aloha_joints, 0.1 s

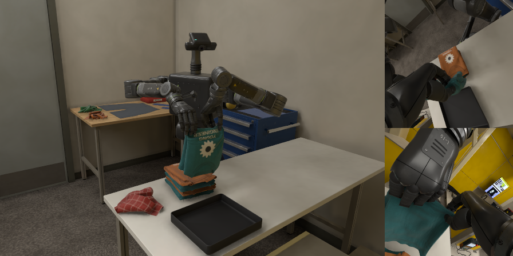R joints 94 -7 -85 72 66 -40 30, 484 289 1129, 18 33 -93, 46 80 38, 3, tips 15 43 122, 21 61 125, 4 61 125, -13 57 122, -27 58 110. L joints 86 66 -61 102 108 -109 -61, 375 351 1129, 9 37 -93, 22 90 38, 3, tips 20 -40 123, 21 -59 126, 4 -57 125, -13 -53 122, -27 -54 109. Torso joints 342. Base. Camera 1423 885 1482, -81 -51 -29, -54 84 2
[1.504, 1.150, -1.056, 1.789, 1.887, -1.898, -1.072, 0.03, 0.020, -0.040, 0.123, 0.021, -0.059, 0.126, 0.004, -0.057, 0.125, -0.013, -0.053, 0.122, -0.027, -0.054, 0.109, 1.640, -0.128, -1.484, 1.251, 1.155, -0.704, 0.525, 0.03, 0.015, 0.043, 0.122, 0.021, 0.061, 0.125, 0.004, 0.061, 0.125, -0.013, 0.057, 0.122, -0.027, 0.058, 0.110, 0.342, 0.000, 0.000, 0.000]

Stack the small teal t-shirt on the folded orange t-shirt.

[1.482, 1.176, -1.061, 1.805, 1.869, -1.877, -1.076, 0.00, 0.018, -0.062, 0.113, 0.020, -0.044, 0.120, 0.004, -0.051, 0.122, -0.012, -0.053, 0.122, -0.027, -0.055, 0.109, 1.616, -0.145, -1.492, 1.234, 1.139, -0.675, 0.513, 0.00, 0.017, 0.060, 0.114, 0.020, 0.049, 0.121, 0.004, 0.055, 0.122, -0.013, 0.057, 0.121, -0.027, 0.058, 0.110, 0.342, 0.000, 0.000, 0.000]
